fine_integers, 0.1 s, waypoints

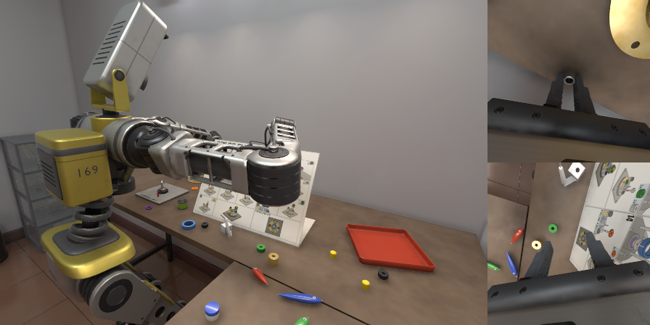R 298 -357 147, -10 14 -98, 83 56 0, 54. L 676 210 19, 30 16 -94, -48 88 0, 17. Base. Camera -273 -723 453, 75 60 -28, 63 -78 1
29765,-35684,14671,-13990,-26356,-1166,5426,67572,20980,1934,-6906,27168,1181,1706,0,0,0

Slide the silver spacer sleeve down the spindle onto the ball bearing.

29757,-35657,14705,-13994,-26358,-1155,5426,65682,20909,4896,-7012,27223,1158,18,23,-2,0
